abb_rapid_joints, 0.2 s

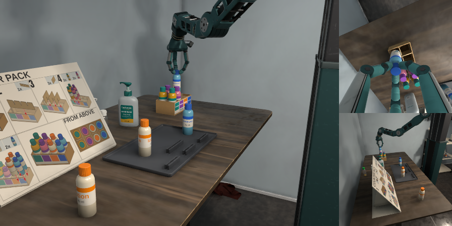R joints 44 49 52 -9 -63 -166, 508 -438 172, -1 1 -100, -54 84 1, 19, tips 0 -16 152, 15 9 152, -17 10 152. Torso joints 699. Base. Camera 3 1009 398, 34 -90 -27, -94 -35 1
MoveAbsJ [44.2,49.2,52.0,-9.2,-62.7,-165.8], vmax, fine, tool0;
g_MoveTo 18.9;
Set_thumb [0.0,-16.4,152.4];
Set_index [15.1,8.7,152.5];
Set_middle [-16.8,9.7,152.0];
Set_torso [698.7];
Set_base [0.0,0.0,0.0];

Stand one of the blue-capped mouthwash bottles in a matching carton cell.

MoveAbsJ [44.1,49.1,48.4,-9.6,-58.9,-165.1], vmax, fine, tool0;
g_MoveTo 4.0;
Set_thumb [0.0,-5.6,147.5];
Set_index [1.3,0.9,145.5];
Set_middle [-3.9,1.8,145.1];
Set_base [-0.1,0.0,0.0];
